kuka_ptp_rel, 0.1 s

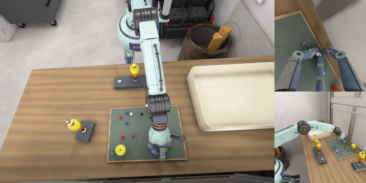R joints -4 57 44 -1 29 61, 817 56 31, 64 4 -77, 44 -84 32, 13, tips 0 -15 147, 12 7 147, -12 8 147. Torso joints 206. Base. Camera 842 -24 689, -46 -1 -89, 5 100 -4

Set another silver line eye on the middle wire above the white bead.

PTP_REL {A1 0.00, A2 -0.69, A3 0.97, A4 -0.02, A5 -0.29, A6 0.02}
GRIP(6.9)
SET_thumb({thumb_x 0.0, thumb_y 1.6, thumb_z -0.9})
SET_index({index_x -1.0, index_y -1.0, index_z -0.4})
SET_middle({middle_x 1.2, middle_y -1.1, middle_z -0.5})
